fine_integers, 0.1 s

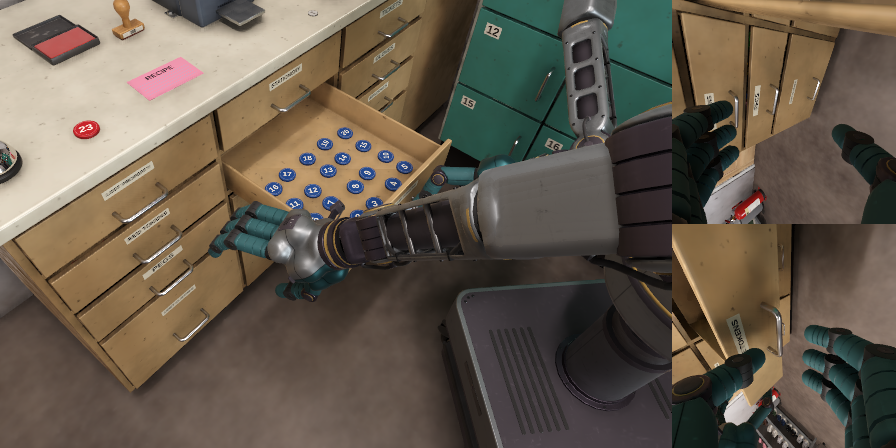R 455 -269 65, 70 -19 -69, -52 53 -67, 53, tips 0 -42 232, 37 40 234, 0 40 234, -37 40 235. L 844 -168 69, 60 -35 -72, -62 37 -69, 140, tips 0 85 232, 37 -83 235, 0 -83 235, -37 -83 235. Camera 794 364 899, -11 -60 -79, -99 11 6
45502,-26940,6464,-10824,21906,-6969,5318,0,-4194,23185,3685,4037,23383,0,3954,23417,-3685,4022,23461,84380,-16836,6929,-12943,22712,-9100,13959,0,8536,23239,3685,-8315,23486,0,-8252,23463,-3685,-8266,23460

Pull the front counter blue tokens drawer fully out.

43423,-24849,7898,-10955,21498,-6070,5435,0,-4268,23205,3685,4044,23400,0,3993,23407,-3685,4051,23460,84362,-16843,6935,-12944,22714,-9101,13970,0,8484,23199,3685,-8343,23465,0,-8323,23447,-3685,-8323,23447
